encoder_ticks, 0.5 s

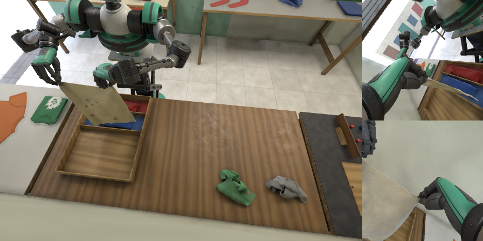R joints 79 55 -51 132 44 -81 64, 488 -115 438, 48 17 -86, 87 7 49, 0, tips 13 47 123, 22 51 126, 2 47 125, -13 47 121, -28 49 110. L joints 95 35 -61 66 135 -102 -81, 481 111 450, 2 -37 -93, 59 76 -29, 0, tips 15 -47 123, 23 -54 127, 3 -50 127, -13 -47 121, -27 -49 110. Torso joints 314. Base. Camera 892 448 962, -47 -5 -88, -12 99 1
2948,2670,1463,3549,2546,1131,2776,0,13,47,123,22,51,126,2,47,125,-13,47,121,-28,49,110,3126,2451,1357,2803,3587,882,1130,0,15,-47,123,23,-54,127,3,-50,127,-13,-47,121,-27,-49,110,314,0,0,2048

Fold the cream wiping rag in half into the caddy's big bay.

2951,2664,1460,3548,2543,1126,2778,0,19,75,108,19,30,116,5,39,120,-13,47,121,-28,49,110,3125,2455,1358,2803,3588,880,1127,0,19,-76,107,19,-33,117,5,-38,120,-13,-46,121,-27,-49,110,314,0,-44,2048
